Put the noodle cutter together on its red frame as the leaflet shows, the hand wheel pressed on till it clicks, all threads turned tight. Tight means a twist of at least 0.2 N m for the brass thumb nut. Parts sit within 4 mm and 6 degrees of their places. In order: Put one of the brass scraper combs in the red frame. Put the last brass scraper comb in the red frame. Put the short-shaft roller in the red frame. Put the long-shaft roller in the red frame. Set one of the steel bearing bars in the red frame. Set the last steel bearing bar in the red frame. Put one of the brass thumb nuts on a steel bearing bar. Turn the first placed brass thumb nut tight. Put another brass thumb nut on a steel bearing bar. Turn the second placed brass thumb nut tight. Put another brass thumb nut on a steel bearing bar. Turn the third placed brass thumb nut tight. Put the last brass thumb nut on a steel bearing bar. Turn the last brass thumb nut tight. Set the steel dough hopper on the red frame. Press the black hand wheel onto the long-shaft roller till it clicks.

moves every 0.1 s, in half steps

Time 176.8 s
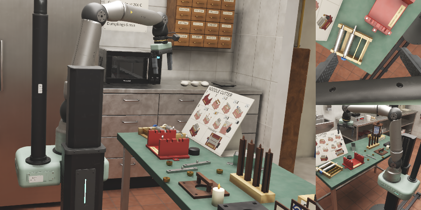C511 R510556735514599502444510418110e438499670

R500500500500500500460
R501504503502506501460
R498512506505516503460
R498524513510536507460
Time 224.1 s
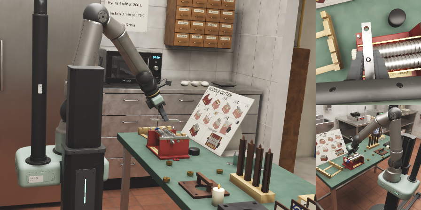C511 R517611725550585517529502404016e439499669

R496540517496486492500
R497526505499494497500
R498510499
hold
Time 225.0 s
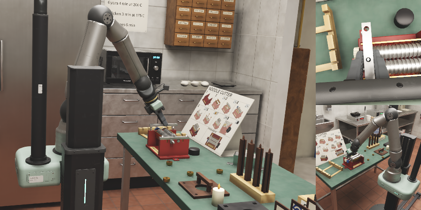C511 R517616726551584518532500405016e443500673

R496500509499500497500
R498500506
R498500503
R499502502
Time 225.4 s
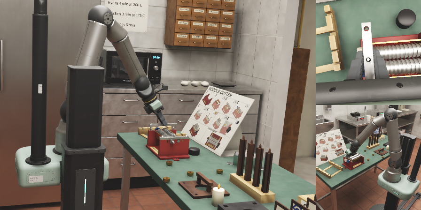C511 R516616728552583518532500405016e443500674

R499506502
R499510502
R498510499
R500510500
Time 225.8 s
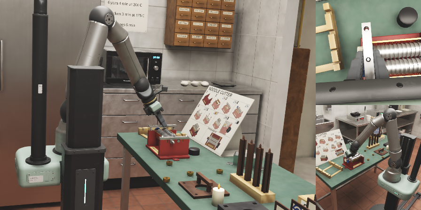C511 R516618728552583517532500405016e444501675

R500510500
R500510500
R500510500
R500510500
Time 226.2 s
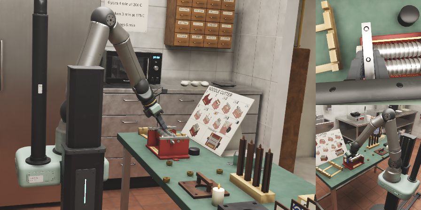C511 R516621728552583518532500405016e446501677

R500508500
hold
hold
R500500500500500500511
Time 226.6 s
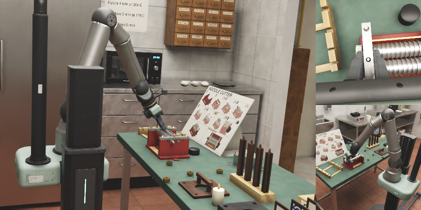C511 R516622728552583517532500405016e446502677

hold
hold
R500492500
R500478500
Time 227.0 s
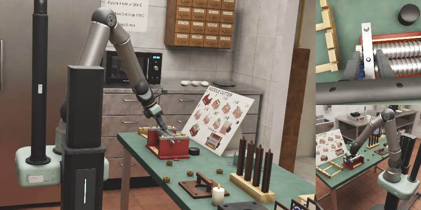C511 R516621728552583517532500405027e446502677

R502456497501502503500
R503436492
R501430477502506508500
R501436460501510516500
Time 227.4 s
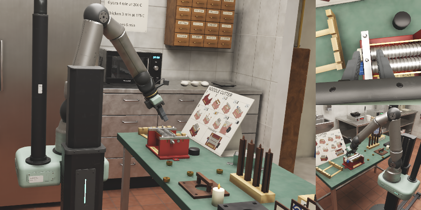C511 R516610727551584517531501405027e438499669

R505458440502514521513
R504488420502518526500
R506512410501518527500
R507528405499518526500
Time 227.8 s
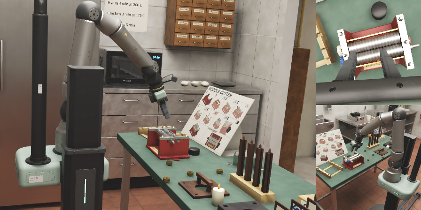C511 R518604709536592512516507402040e433498663

R507538405499520526500
R507540405497522525500
R508540408496520524500
R506542410496520524500
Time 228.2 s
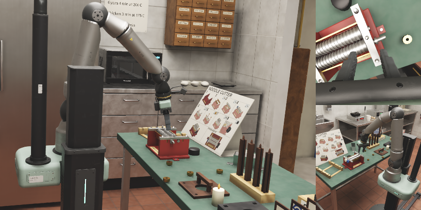C511 R519613688519598507499507400040e441499663

R507550412497520522500e558512489
R506556417495518521500e567516488
R505562426493516517500e570520490
R504566445494512513500
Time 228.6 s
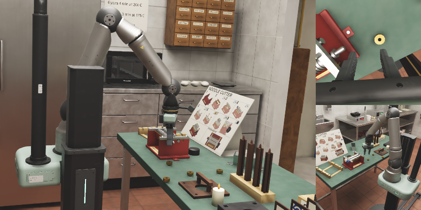C511 R520625670504600502485502401040e455502660

R503560463497510508500
R501542484
R501524496
R498510499499500502500
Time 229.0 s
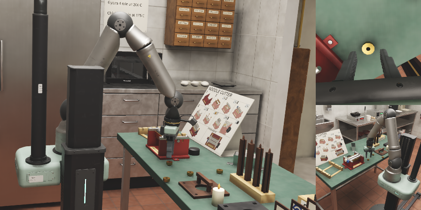C511 R521635665500600501480501402040e464506660

R500502500
hold
hold
R500508500
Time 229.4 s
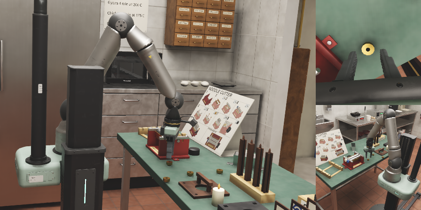C511 R521635665499600500480500402040e465506660

R500520500
R502530501499500497500e522512489
R502536501e527514482
R500528500e524512487
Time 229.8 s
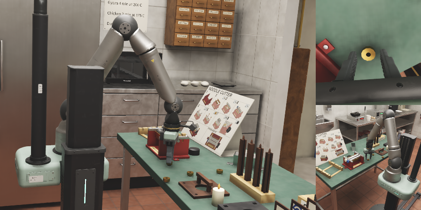C511 R521641665501600500480500402040e469508658

R499518502e515508493
R500508500
hold
R500500500
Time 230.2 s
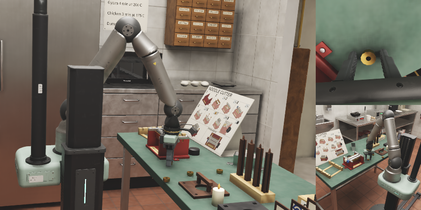C511 R521644665501600500480500402040e471510657

R500500500500500500460
R500500500
hold
hold
hold
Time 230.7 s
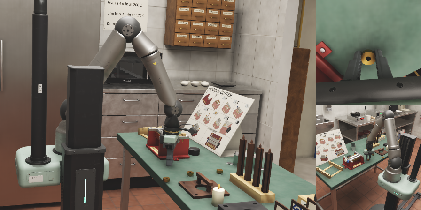C511 R521644665501600500480500402023e471510657

hold
R500488500
R499474502
R498454503
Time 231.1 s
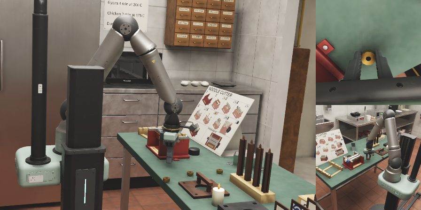C511 R521640665501600500480500402023e469508657

R496434509
R491422520
R484418533
R480424547
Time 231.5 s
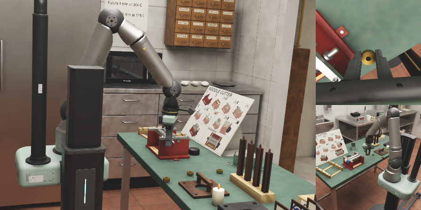C511 R519625670501600500480500402023e455502658

R476430556
R476438559
R476450556
R480476547
